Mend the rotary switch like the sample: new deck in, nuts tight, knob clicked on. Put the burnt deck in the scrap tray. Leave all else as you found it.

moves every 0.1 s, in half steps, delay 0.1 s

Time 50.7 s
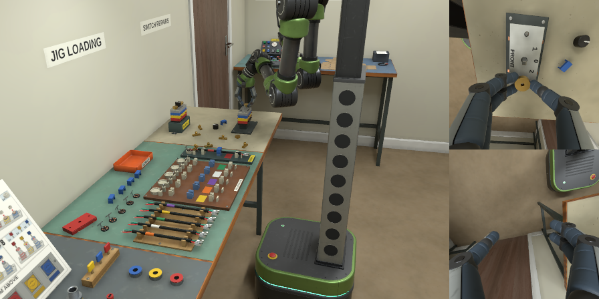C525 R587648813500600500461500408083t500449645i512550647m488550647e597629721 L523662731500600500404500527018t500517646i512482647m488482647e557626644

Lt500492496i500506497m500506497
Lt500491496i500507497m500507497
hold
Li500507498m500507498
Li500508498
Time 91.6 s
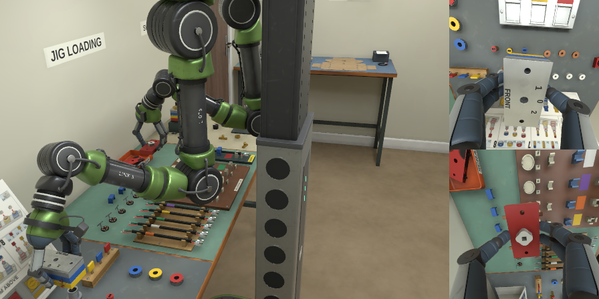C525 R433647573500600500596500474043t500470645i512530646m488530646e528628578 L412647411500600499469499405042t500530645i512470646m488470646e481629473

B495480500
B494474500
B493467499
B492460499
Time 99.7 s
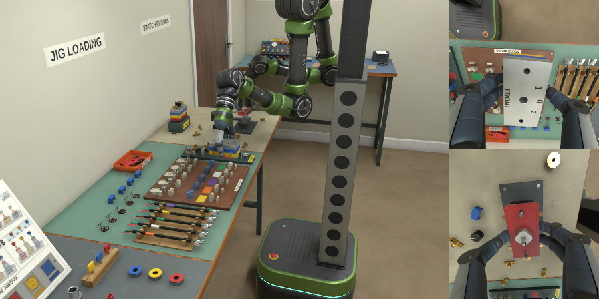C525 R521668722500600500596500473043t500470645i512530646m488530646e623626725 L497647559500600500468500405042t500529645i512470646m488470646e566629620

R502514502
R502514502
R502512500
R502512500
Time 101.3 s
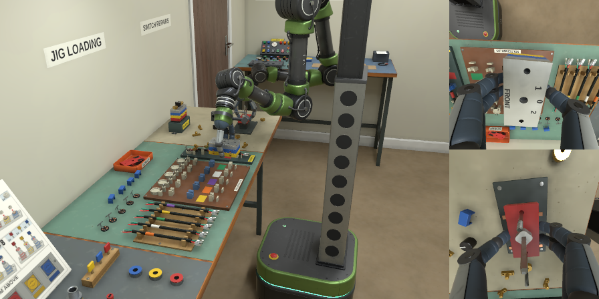C525 R521677722500600500596500473043t500470645i512530646m488530646e624626725 L497647559500600500468500405042t500529645i512470646m488470646e566629620

hold
R502500500t500512498i500490498m500490498 L496498518500504500500
Rt500504499i500497499m500497499 L491498538500510500500
Rt500499500i500501500m500501500 L482500575500520500500
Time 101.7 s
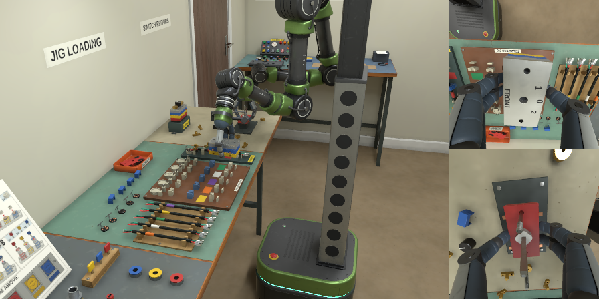C525 R521677722500600500596500473043t500469645i512530646m488530646e624626725 L497647560500600500467500406042t500529645i512470646m488470646e566629620

R502500502t500498500i500502500m500502500 L475500607500528500500
Rt500497500i500503500m500503500 L471500631500536500500
R502494502t500496500i500504500m500504500 L470500643500540500500
R502480502t500492500i500508500m500508500 L472502649500542500500
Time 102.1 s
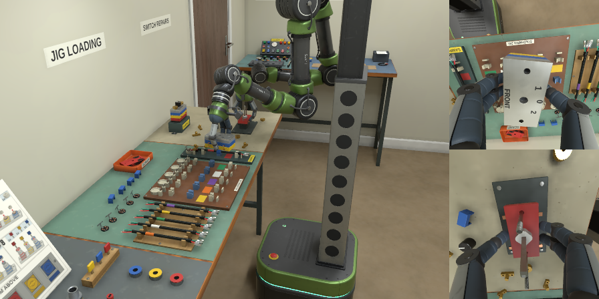C525 R521677722500600500596500473048t500467645i512532646m488532646e624626725 L493648576500600500453500412042t500529645i512470646m488470646e572629622

R502460500i500506500 L476502651500544500500
R502426500m500505500 L480502651502546502500
R502396500t500498500i500502500m500502500 L484502650502548500500
R502384500 L488502652502548500500
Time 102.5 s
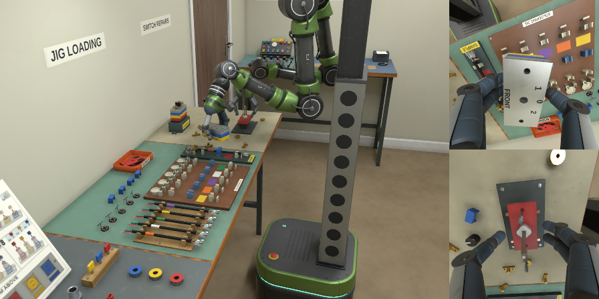C525 R521670722500600500596500473062t500460645i512538646m488539647e624626725 L488648600500600499433499426042t500529645i512470646m488470646e578628620

R504390508500504500500 L492500652502548500500
R509414538500516500500 L496500652502546500500
R516438572500530500500 L500500652502546500500
R525462605500544498500 L506502654502546500500
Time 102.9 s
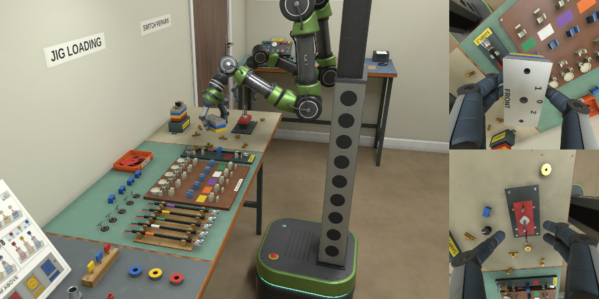C525 R522654725500600500595500469062t500460645i512539646m488539647e621627725 L487649624500600499416499446042t500529645i512470646m488470646e578628615

R533478627500554500500 L512502654502544500500
R540488639502560500500 L520502654502544500500
R548494641502564500500 L524502651504542500500
R554496641502564500500 L530502649502540500500
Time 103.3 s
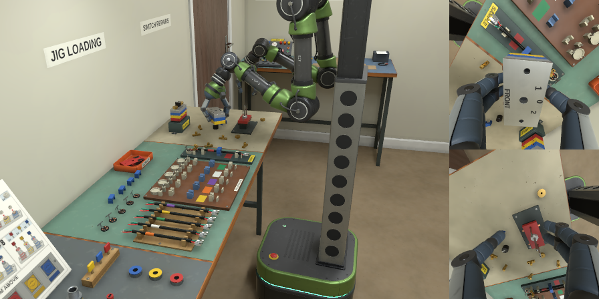C525 R527650745500600499582500443062t500460645i512539646m488539647e620627719 L488650649500600498405499468042t500529645i512470646m488470646e573629613

R560496638502564500500 L536502649502538500500
R568496634502564500500 L542502647502538500500
R575496630502564498500 L548502647502536498500
R585496626502564498500 L554502645502536498500
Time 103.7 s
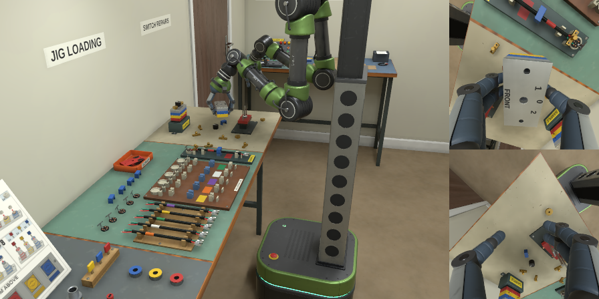C525 R536649767499600499557500418062t500460645i512539646m488539647e616627714 L494650672499600499401499489042t500529645i512470646m488470646e566629616

R591496622502564498500 L560502640502534498500
R599496613502564500500 L566502638502532500500
R607496607502562500500 L572500634502530500500
R615496599502562498500 L578500632502528500500
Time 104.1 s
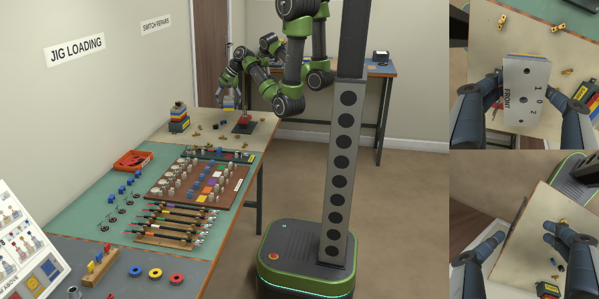C525 R550649786499600499525500403062t500460645i512539646m488539647e610628712 L503651695500600499400500507042t500529645i512470646m488470646e560629624

R620496591502560498500 L581502628502528498500
R626496581502560498500 L581508616502526498500
R632496573502560498500 L575514600502522498500
R636496562500560498500 L556522569500516500500
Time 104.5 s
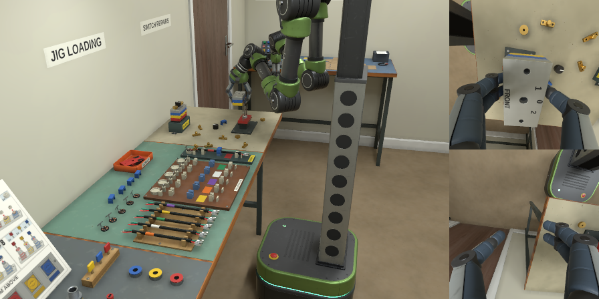C525 R569648801499600500492500400062t500460645i512539646m488539647e604629713 L516652715500600499403500522042t500529645i512470646m488470646e558628634

R639496554500558498500 L533526539
R641494544502556498500 L514522516
R637496536502554498500
R615496525502544498500 L502502498
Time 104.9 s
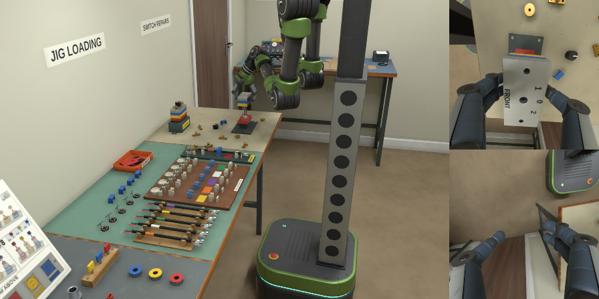C525 R591648810499600500461499408062t500460645i512539646m488539647e600629717 L521656722500600499404500527042t500529645i512470646m488470646e559627638

R584498516500532498500
R550498507500518498500
hold
R510498500
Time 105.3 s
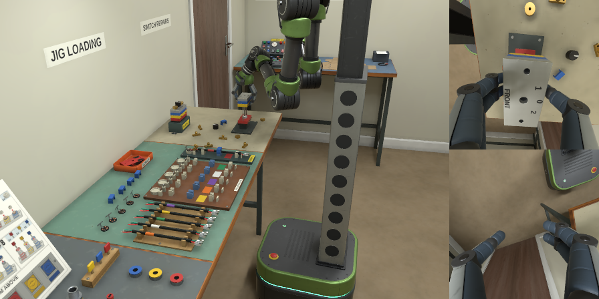C525 R604647813500600500446500416062t500460645i512539646m488539647e599629720 L521657722500600499404500527042t500529645i512470646m488470646e559627638

hold
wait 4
R500498494 L500498496
L500498494
hold
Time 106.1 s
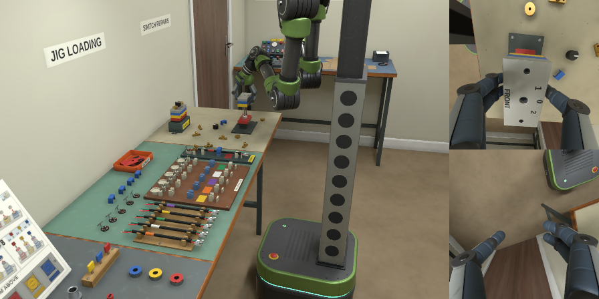C525 R605647813500600500445500416062t500460645i512539646m488539647e599629721 L521657722500600499404500527042t500529645i512470646m488470646e559627638

hold
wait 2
L502500498
L502504496
L502508496502500500500
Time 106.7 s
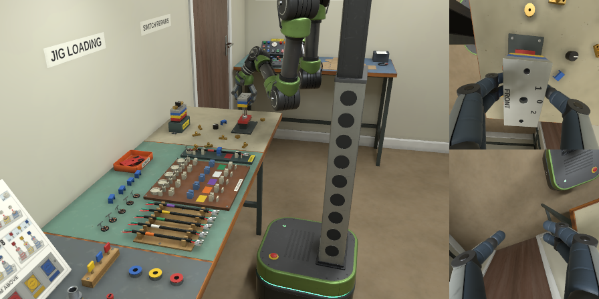C525 R605647813500600500445500416062t500460645i512539646m488539647e599629720 L521657722500600499404500527042t500529645i512470646m488470646e559627638

L502510496
L502512496
L502512496
L502512496
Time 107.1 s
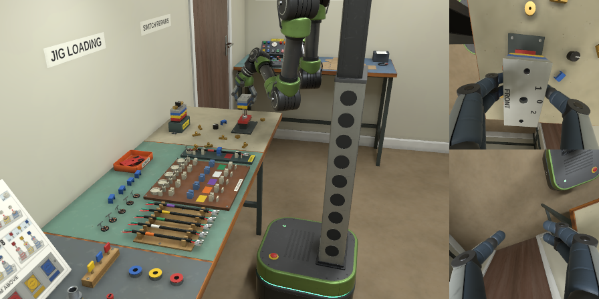C525 R605647812500600500445500416062t500460645i512539646m488539647e599629720 L521659722500600500404500527042t500529645i512470646m488470646e559627637

L502512498
L500512498
L500512498
L500512496
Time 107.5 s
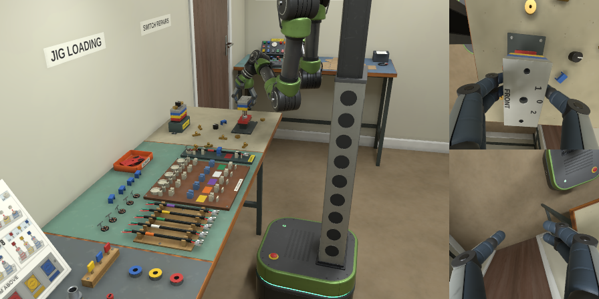C525 R605647813500600500445500416062t500460645i512539646m488539647e599629720 L521661722500600500404500527042t500529645i512470646m488470646e559628636

L502512496
L502512496
L502512496
L502512496
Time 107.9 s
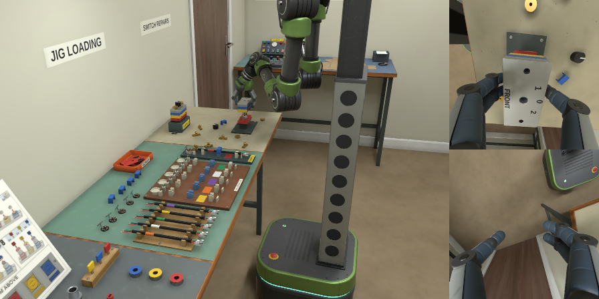C525 R605647813500600500445500416062t500460645i512539646m488539647e599629720 L521664722500600500404500527042t500529645i512470646m488470646e559628635

L500512496
L500512496
L500514496
L500496498
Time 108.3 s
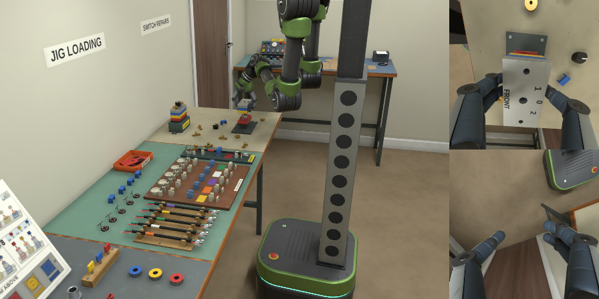C525 R605647812500600500445500416062t500460645i512539646m488539647e599629720 L521665722500600500404500527042t500529645i512470646m488470646e559628635

hold
hold
L502498496
L502498496
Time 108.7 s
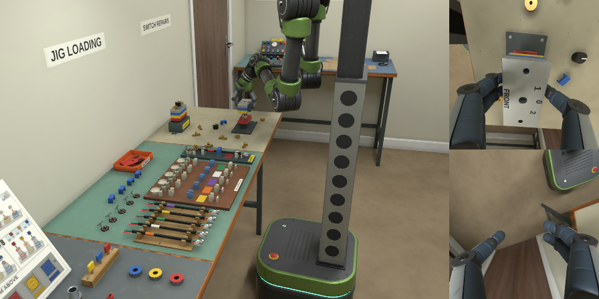C525 R605647813500600500445500416062t500460645i512539646m488539647e599629720 L521665722500600500404500527042t500529645i512470646m488470647e559628635

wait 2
L502502496
L502508496
L502512496
L502514496
L502518496
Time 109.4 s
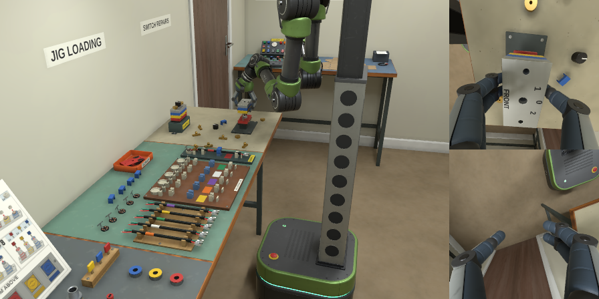C525 R605647812500600500445500416062t500460645i512539646m488539647e599629720 L521665722500600500404500527042t500529645i512470646m488470646e559628635

L500498498500500500500
hold
hold
hold
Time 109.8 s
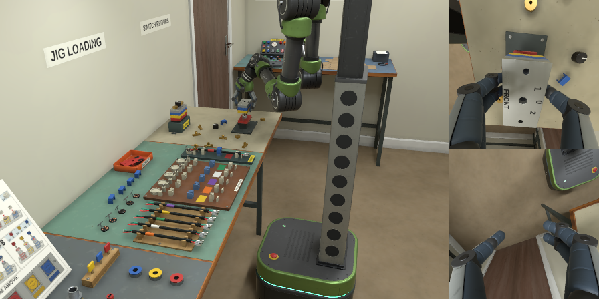C525 R605647812500600500445500416062t500460645i512539646m488539647e599629720 L521665722499600500404500527042t500529645i512470646m488470646e559628635

L502498496
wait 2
L502496496
L502492496500500498500
hold
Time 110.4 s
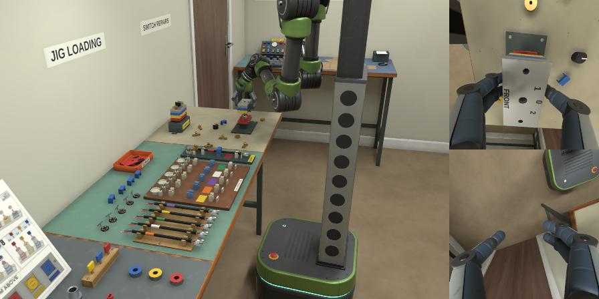C525 R605647813500600500445500416062t500460645i512539646m488539647e599629720 L521665722500600500404500527042t500529645i512470646m488470647e559628635

hold
hold
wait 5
L500496498498500498500
L500498498
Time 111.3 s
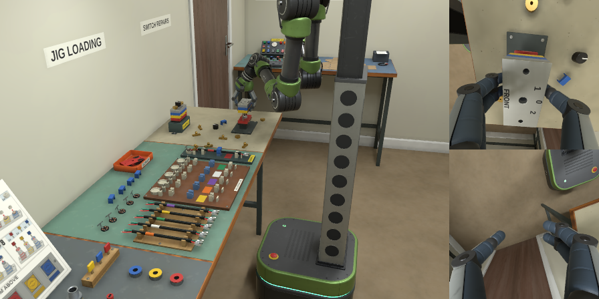C525 R605647813500600500445500416062t500460645i512539646m488539647e599629720 L521664722501600500404501527042t500529645i512470646m488470647e559628635

L500502498
L500506498
L500510498
L502512498
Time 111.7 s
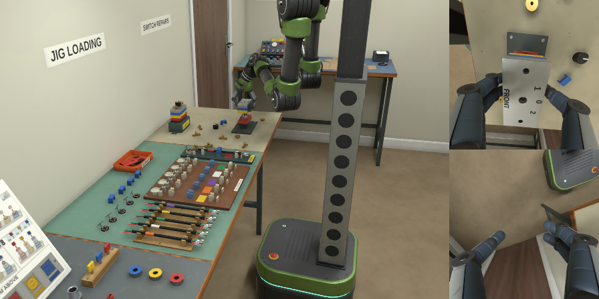C525 R605647812500600500445500416062t500460645i512539646m488539647e599629720 L521665722502600499404502527042t500529645i512470646m488470647e559628636

L502516496
L500496498
hold
L500482498
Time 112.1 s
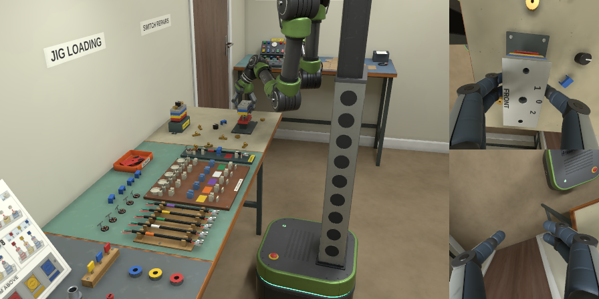C525 R605647813500600500445500416062t500460645i512539646m488539647e599629720 L521667722502600499404502527042t500529645i512470646m488470647e559628636

hold
hold
hold
L502500498
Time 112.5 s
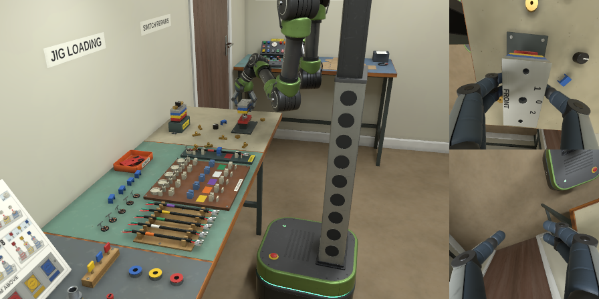C525 R605647812500600500445500416062t500460645i512539646m488539647e599629720 L521665722501600499404502527042t500529645i512470646m488470647e559628636

L502504498
L502508498502500502500
L502510498
L502510498
L502510498
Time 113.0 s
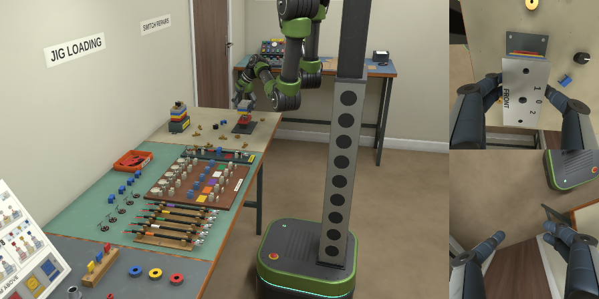C525 R605647813500600500445500416062t500460645i512539646m488539647e599629720 L521666722501600499404501527042t500529645i512470646m488470647e559628635

L500512498
L500512498
L500512498
L502512498
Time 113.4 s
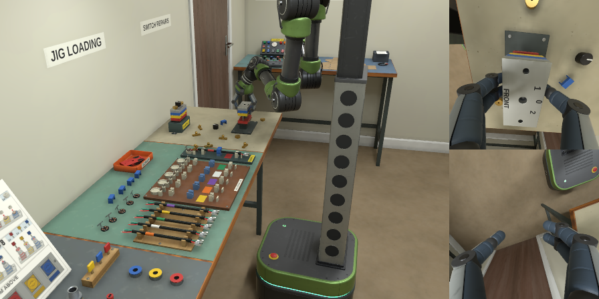C525 R605647813500600500445500416062t500460645i512539646m488539647e599629720 L521669722501600499404501527042t500529645i512470646m488470647e559628635

L502512498
L502512498
L502512498
L502512496
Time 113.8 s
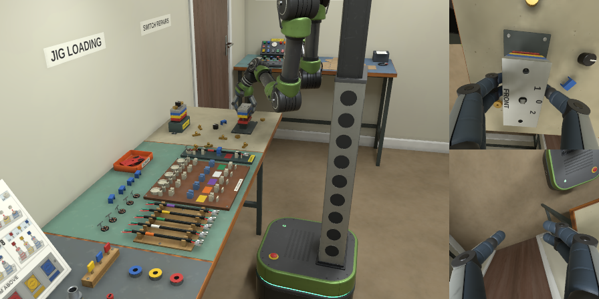C525 R605647813500600500445500416062t500460645i512539646m488539647e599629720 L521671722501600500404501527042t500529645i512470646m488470647e559628635

L500512498
L500510498
L500510498
hold
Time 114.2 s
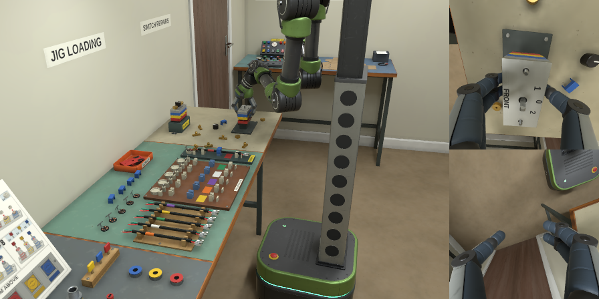C525 R605647813500600500445500416062t500460645i512539646m488539647e599629720 L521673722501600500404501527042t500529645i512470646m488470647e559628634

hold
hold
hold
L502500498t500487497i500511498m500511498
Lt500498500i500502500m500502500
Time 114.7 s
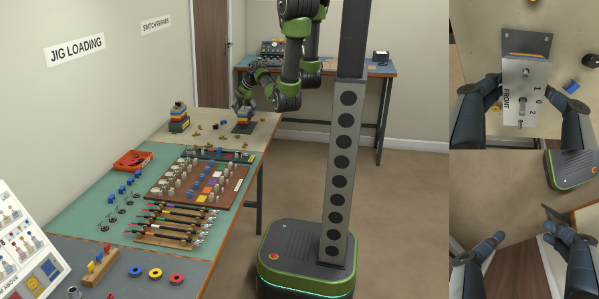C525 R605647813500600500445500416062t500460645i512539646m488539647e599629720 L521674722501600500404501527042t500529645i512470646m488470647e559628634

Lt500501500i500499500m500499500
Lt500502500i500498500m500498500
Lt500503500i500497500m500497500
L502494498t500506500i500494500m500494500
L502482496t500508500i500493500m500494500
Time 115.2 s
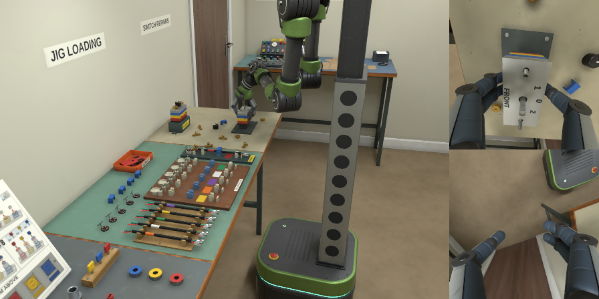C525 R605647813500600500445500416062t500460645i512539646m488539647e599629720 L521675722501600500404501527048t500532645i512467647m488467647e559628634

L502462496i500495500
L500430496
L500402498
L502390502
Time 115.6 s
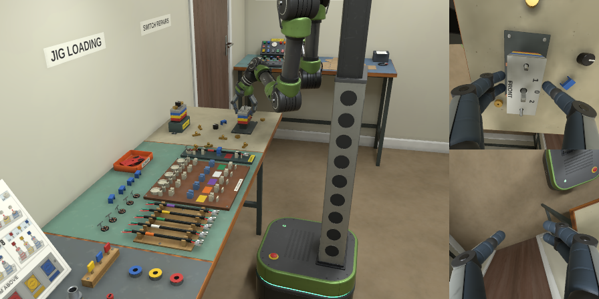C525 R605647813500600500445500416062t500460645i512539646m488539647e599629720 L521668722501600500404501527061t500539645i512462647m488462647e559628634

L510398508
L533424527
L557452550
L576480568
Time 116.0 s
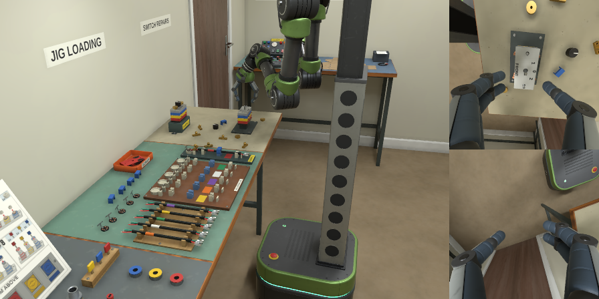C525 R605647813500600500445500416062t500460645i512539646m488539647e599629720 L523653724501600500404501527061t500540645i512461647m488462647e558627639

L582496576
L570512564
L553526549
L545554539
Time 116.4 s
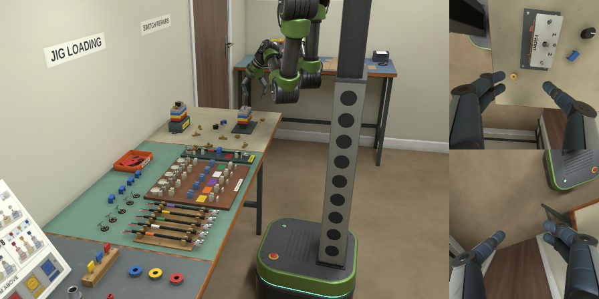C525 R605647813500600500445500416062t500460645i512539646m488539647e599629720 L535652736500600499404501527061t500540645i512461647m488462647e560624649

L543580537502500500500
L545602539
L543608537
L533592529
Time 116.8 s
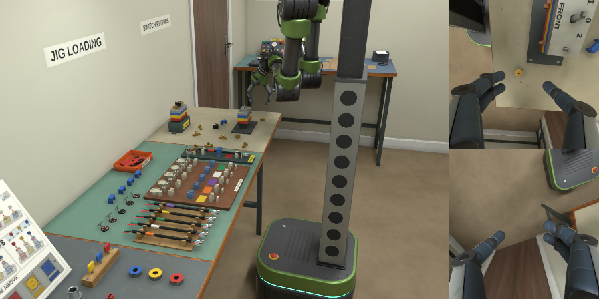C525 R605647812500600500445500416062t500460645i512539646m488539647e599629720 L542665742500600499404501527061t500540645i512461647m488462647e562623652

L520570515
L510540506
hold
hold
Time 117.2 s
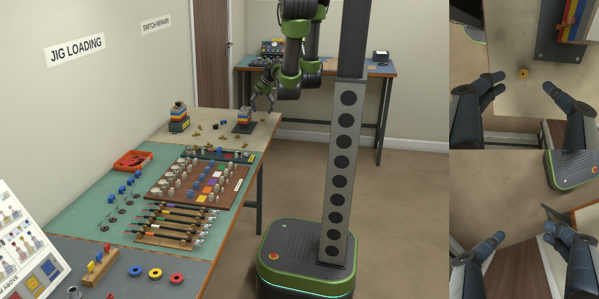C525 R605647813500600500445500416062t500460645i512539646m488539647e599629720 L545676746500600500404500527061t500540645i512461647m488462647e563622654

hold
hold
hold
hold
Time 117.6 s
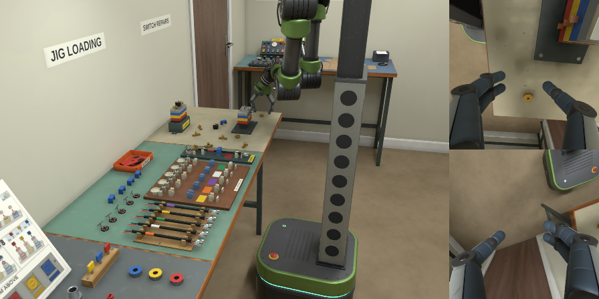C525 R605647812500600500445500416062t500460645i512539646m488539647e599629720 L546677746501600500404501527061t500540645i512461647m488462647e563622654

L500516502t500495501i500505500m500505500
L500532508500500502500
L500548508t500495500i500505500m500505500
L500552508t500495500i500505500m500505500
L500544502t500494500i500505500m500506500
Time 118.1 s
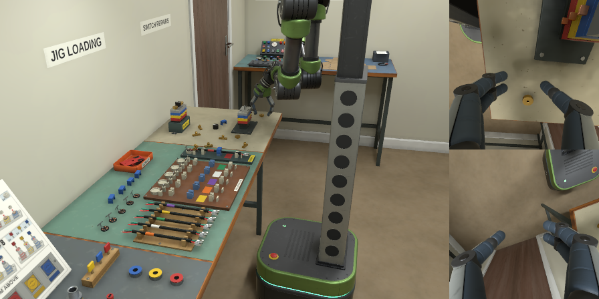C525 R605647812500600500445500416062t500460645i512539646m488539647e599629720 L545681747500600500404500527053t500535646i512465647m488466647e563622655

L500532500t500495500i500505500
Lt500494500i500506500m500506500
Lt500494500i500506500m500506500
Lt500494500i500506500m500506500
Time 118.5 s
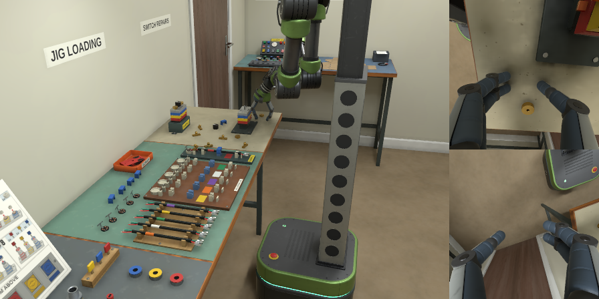C525 R605647813500600500445500416062t500460645i512539646m488539647e599629720 L545687747500600500404500527041t500529646i512471647m488471647e563621657

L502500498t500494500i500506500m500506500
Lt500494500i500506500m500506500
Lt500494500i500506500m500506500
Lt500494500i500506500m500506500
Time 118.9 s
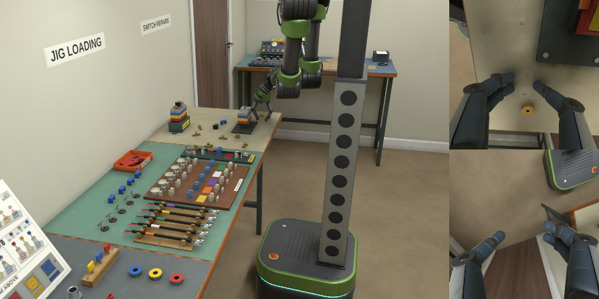C525 R605647812500600500445500416062t500460645i512539646m488539647e599629720 L545687747500600500404500527027t500522646i512478647m488478647e563621657

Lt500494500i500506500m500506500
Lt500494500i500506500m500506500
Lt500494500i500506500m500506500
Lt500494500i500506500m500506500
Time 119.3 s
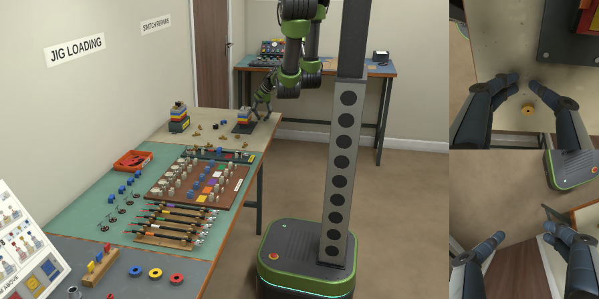C525 R605647812500600500445500416062t500460645i512539646m488539647e599629720 L545687747500600500404500527014t500515646i512484647m488485647e563621657

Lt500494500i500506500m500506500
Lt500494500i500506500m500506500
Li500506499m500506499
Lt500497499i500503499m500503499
